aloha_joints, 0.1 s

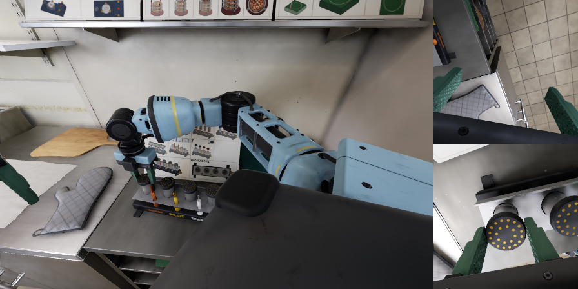R joints 110 41 -94 90 92 -87 -65, 533 -232 126, 0 0 -100, -91 -41 0, 49. L joints 143 16 -99 90 -57 91 -108, 431 31 339, 0 0 -100, 0 100 0, 110. Torso joints 472. Base. Head -55 36. Camera 120 -72 537, 46 -66 -59, -82 -57 0
[2.488, 0.278, -1.733, 1.574, -0.992, 1.589, -1.888, 1.00, 1.919, 0.710, -1.647, 1.576, 1.600, -1.517, -1.126, 0.45, 0.472, 0.000, 0.000, 0.000, -0.960, 0.629]

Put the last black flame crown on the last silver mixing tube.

[2.489, 0.278, -1.733, 1.574, -0.992, 1.590, -1.888, 1.00, 1.929, 0.709, -1.667, 1.578, 1.606, -1.502, -1.125, 0.35, 0.471, 0.000, 0.000, 0.000, -0.958, 0.629]
